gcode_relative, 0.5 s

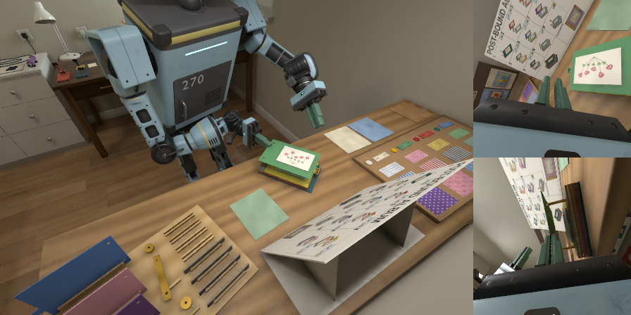R 405 44 66, 100 -5 0, 0 0 -100, 1. L 531 127 183, 76 -36 -54, -62 -13 -78, 10. Base. Camera 803 -449 600, -55 47 -69, 67 74 -3

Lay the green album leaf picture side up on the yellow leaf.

T1 G91 G1 X0.2 Y-0.1 Z-8.8 A0.0 B0.0 C0.0 S0.0
